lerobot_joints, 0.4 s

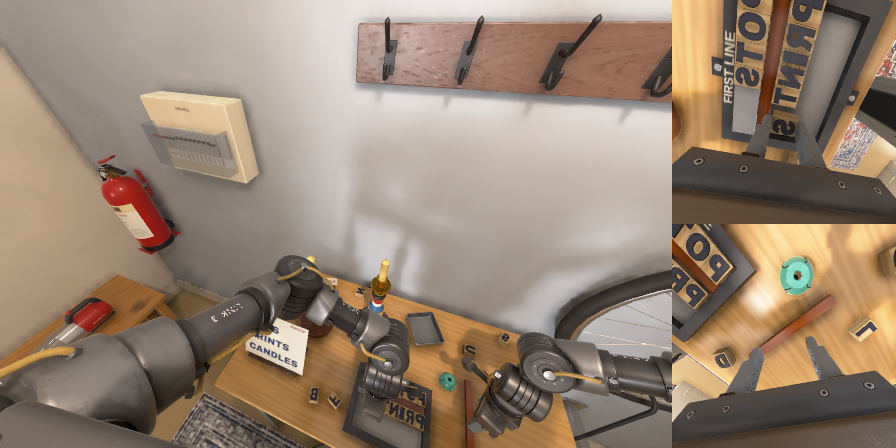R joints 65 48 -115 115 -55 -32 96, 331 -316 72, 0 0 -100, 82 -58 0, 60. L joints 62 -11 -115 85 -69 -26 -92, 312 -51 50, 0 0 -100, -99 17 0, 33. Torso joints 932. Base. Camera 133 16 822, 75 15 -65, 19 -98 0
{"right_j1.pos": 65.4, "right_j2.pos": 48.0, "right_j3.pos": -115.4, "right_j4.pos": 115.1, "right_j5.pos": -55.0, "right_j6.pos": -32.3, "right_j7.pos": 95.9, "right_grip.pos": 54, "left_j1.pos": 61.8, "left_j2.pos": -11.5, "left_j3.pos": -115.2, "left_j4.pos": 85.3, "left_j5.pos": -68.6, "left_j6.pos": -25.7, "left_j7.pos": -91.9, "left_grip.pos": 30, "t1.pos": 931.6, "forward.pos": 0.0, "left.pos": 0.0, "turn_left.pos": 0.0}

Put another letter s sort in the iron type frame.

{"right_j1.pos": 65.4, "right_j2.pos": 47.9, "right_j3.pos": -115.4, "right_j4.pos": 115.0, "right_j5.pos": -55.0, "right_j6.pos": -32.3, "right_j7.pos": 95.9, "right_grip.pos": 54, "left_j1.pos": 60.1, "left_j2.pos": -11.9, "left_j3.pos": -115.2, "left_j4.pos": 82.2, "left_j5.pos": -67.5, "left_j6.pos": -26.5, "left_j7.pos": -94.0, "left_grip.pos": 0, "t1.pos": 932.2, "forward.pos": 0.0, "left.pos": 0.0, "turn_left.pos": 0.0}
